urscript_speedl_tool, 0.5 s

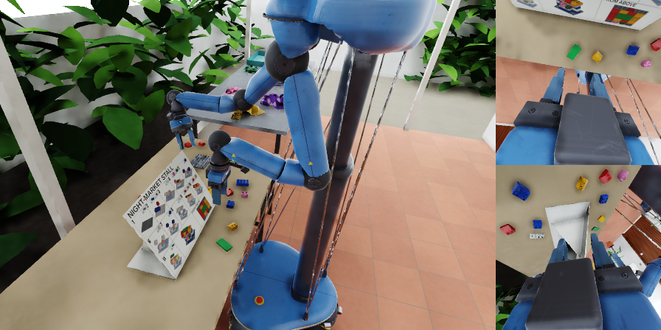R -247 660 1148, 29 81 -50, 95 -30 6, 46. L -68 664 795, 0 100 0, 28 0 96, 50. Base. Camera 898, 3 55 83, 100 -5 0

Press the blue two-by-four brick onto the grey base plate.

speedl(in_tool([-0.101, 0.014, 0.039, 0.06, -0.88, 0.62]), a=5) # right
rq_move(130) # right
speedl(in_tool([0.000, 0.000, 0.000, 0.00, 0.00, 0.00]), a=5) # left
rq_move(120) # left
set_base([0.000, 0.000, 0.000])
